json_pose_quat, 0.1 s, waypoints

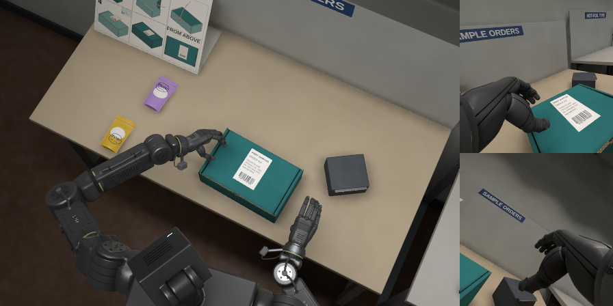R 416 -192 199, 83 0 -56, 55 -14 82, 66, tips 13 0 104, 18 79 105, 3 78 106, -10 79 102, -23 80 90. L 525 104 175, 1 -60 -80, -89 37 -29, 40, tips 12 -13 105, 17 -65 106, 3 -66 106, -11 -66 102, -23 -68 92. Base. Camera -64 -164 1927, 32 12 -94, 30 -95 -3
{"right": {"position": [0.416, -0.192, 0.199], "rotation": [0.308, 0.668, 0.578, 0.354], "gripper": 0.066, "thumb": [0.013, 0.000, 0.104], "index": [0.018, 0.079, 0.105], "middle": [0.003, 0.078, 0.106], "ring": [-0.010, 0.079, 0.102], "little": [-0.023, 0.080, 0.090]}, "left": {"position": [0.525, 0.104, 0.175], "rotation": [0.159, 0.493, -0.811, 0.273], "gripper": 0.040, "thumb": [0.012, -0.013, 0.105], "index": [0.017, -0.065, 0.106], "middle": [0.003, -0.066, 0.106], "ring": [-0.011, -0.066, 0.102], "little": [-0.023, -0.068, 0.092]}, "base": [0.000, 0.000, 0.000]}

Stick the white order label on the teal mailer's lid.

{"right": {"position": [0.416, -0.192, 0.200], "rotation": [0.306, 0.666, 0.581, 0.353], "middle": [0.003, 0.079, 0.106]}, "left": {"position": [0.551, 0.181, 0.203], "rotation": [0.162, 0.490, -0.812, 0.271], "gripper": 0.059, "thumb": [0.012, -0.002, 0.105], "index": [0.017, -0.077, 0.106], "middle": [0.003, -0.077, 0.106], "ring": [-0.011, -0.078, 0.102], "little": [-0.023, -0.076, 0.091]}, "base": [0.000, 0.000, 0.001]}
